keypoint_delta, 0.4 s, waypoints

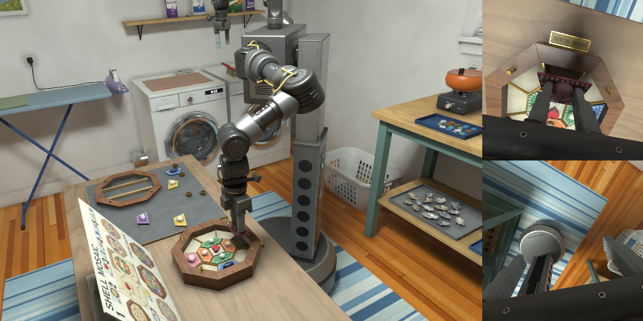R -113 307 2003, 0 100 0, 37 0 93, 110. L -40 667 868, 0 100 0, 47 0 -88, 29. Base. Camera 763, -2 46 89, 100 5 0

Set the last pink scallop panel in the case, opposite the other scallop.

R500500500 L501527502489500524516501473
